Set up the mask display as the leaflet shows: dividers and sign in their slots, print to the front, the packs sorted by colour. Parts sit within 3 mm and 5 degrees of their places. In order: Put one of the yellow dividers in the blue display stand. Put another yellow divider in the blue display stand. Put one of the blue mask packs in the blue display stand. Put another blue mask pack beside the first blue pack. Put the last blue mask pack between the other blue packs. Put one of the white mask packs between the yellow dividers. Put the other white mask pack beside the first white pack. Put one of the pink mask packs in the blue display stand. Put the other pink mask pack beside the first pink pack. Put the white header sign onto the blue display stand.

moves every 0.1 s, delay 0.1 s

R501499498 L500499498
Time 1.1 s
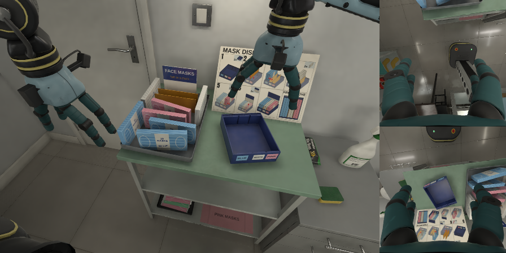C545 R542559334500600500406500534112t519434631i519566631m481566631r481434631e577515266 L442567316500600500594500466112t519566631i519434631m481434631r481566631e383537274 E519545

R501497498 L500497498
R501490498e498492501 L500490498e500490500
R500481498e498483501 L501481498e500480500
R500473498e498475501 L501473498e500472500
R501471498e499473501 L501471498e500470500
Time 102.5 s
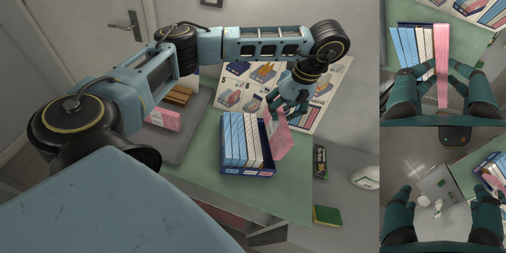C554 R601554256500600500438500579112t519434631i519566631m481566631r481434631e597510180 L569606335499600500600501492017t519515630i519482631m481483631r481516630e493556341 E551554

L500523499t500491497i500517493
hold
hold
L499500500500500499500
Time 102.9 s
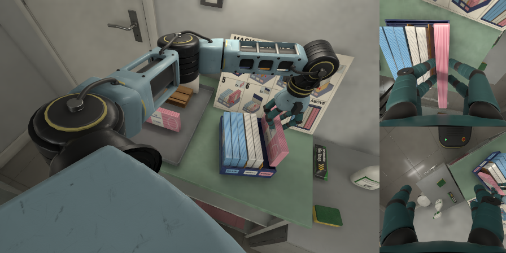C554 R601554256500600500438500579112t519434631i519566631m481566631r481434631e597510180 L570614335499600500600501491017t519515631i519483630m481483631r481516630e494560340 E551554

hold
L499501499
L499508499500501500500
L499517498500502501500
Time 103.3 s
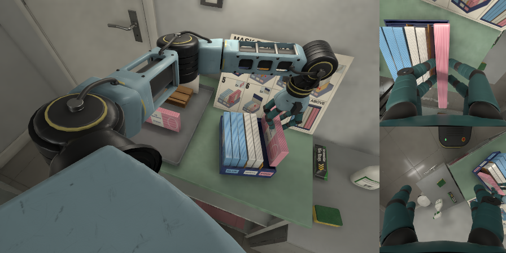C554 R601554256500600500438500579112t519434631i519566631m481566631r481434631e597511180 L570614335500600500600500491017t519515631i519483630m481483631r481516630e493560340 E551554

L500527498
L501534498
L501535499
L500530499
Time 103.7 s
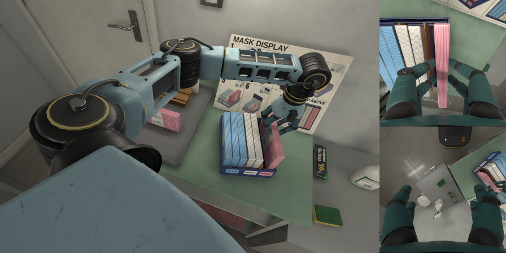C554 R601554256500600500438500579112t519434631i519566631m481566631r481434631e597510180 L570623335498600500599502489017t519515631i519483630m481483631r481516630e494563339 E551554

L500520499
hold
hold
hold
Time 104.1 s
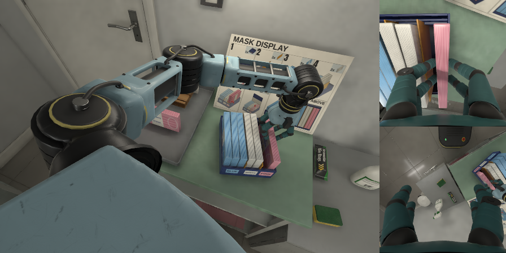C554 R601554256500600500438500579112t519434631i519566631m481566631r481434631e597511180 L571629335499600500599501489017t519515631i519483630m481483630r481516630e495566338 E551554

hold
Lt500495498i500509497m500508497r500493497
Lt500499500i500499500m500499500r500500501
Lt500502500i500498500m500498500r500502500
Lt500504500i500496500m500496500r500504500
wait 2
Lt500502500i500499500
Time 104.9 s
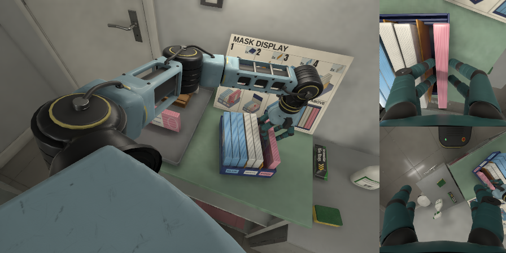C554 R601554256500600500438500579112t519434631i519566631m481566631r481434631e597511180 L571629334499600500599501489024t519519631i519479631m481480631r481520631e495566338 E551554

Lt500502500r500501500
hold
hold
Lm500499500r500501500
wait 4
L498499500
hold
hold
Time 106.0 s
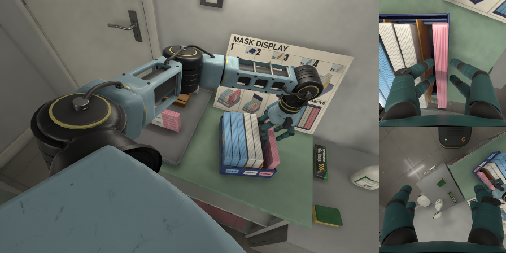C554 R601554256500600500438500579112t519434631i519566631m481566631r481434631e597511180 L571629335499600500599501489027t519522631i519478631m481478631r481522631e495566338 E551554

hold
L496482500500499500500
L490465502500498500500
L475456507500492500500
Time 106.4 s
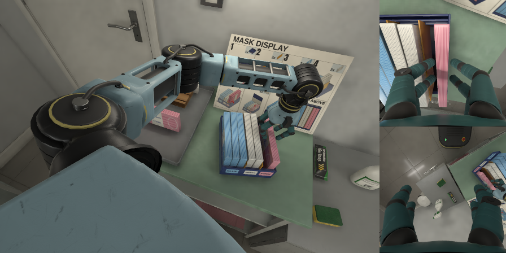C554 R601554256500600500438500579112t519434631i519566631m481566631r481434631e597511180 L570627335499600500599501489027t519522631i519478631m481478631r481522631e494566338 E551554

L458459511500485500500
L444469515500479500500
L435478517500476501500
L431486518499476501500
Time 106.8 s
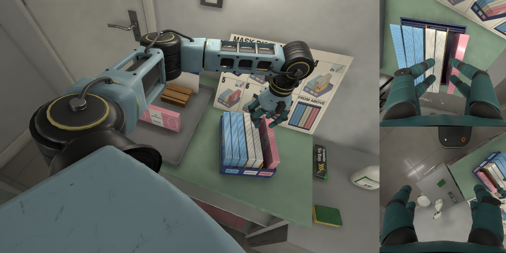C554 R601554256500600500438500579112t519434631i519566631m481566631r481434631e597511180 L558615338500600500600500505027t519522631i519478631m481478631r481522631e483561343 E551554

L430492518499475501500
L429495518499475501500
L429498518500475501500
L429499518500475501500
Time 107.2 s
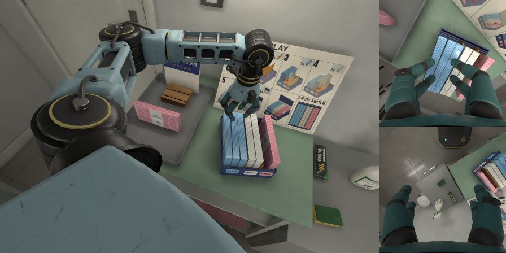C554 R601554256500600500438500579112t519434631i519566631m481566631r481434631e598511180 L534612345500600500594500535027t519522631i519478631m481478631r481522631e457557345 E551554

L429501518500476501500
L429502518500476501500
L429502518500476501500
L429502518500475501500
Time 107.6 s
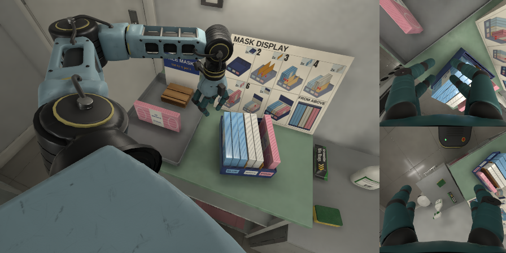C554 R601554256500600500438500579112t519434631i519566631m481566631r481434631e598511180 L514613351500600500583500555027t519522631i519478631m481478631r481522631e441553341 E551554

L430502518500475501500
L430503518500475500500
L431504518500475500500
L430505518500476500500
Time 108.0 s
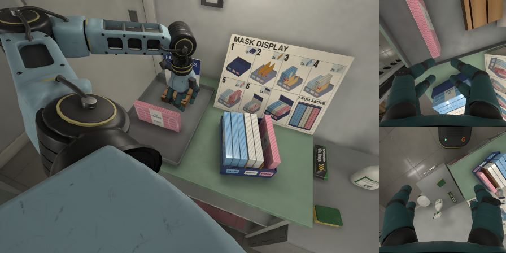C554 R601554256500600500438500579112t519434631i519566631m481566631r481434631e598511180 L490614358500600500562500578027t519522631i519478631m481478631r481522631e421542329 E551554

L432507518500476500500
L438511516500479501500
L448515513500483501500
L465512508500489501500
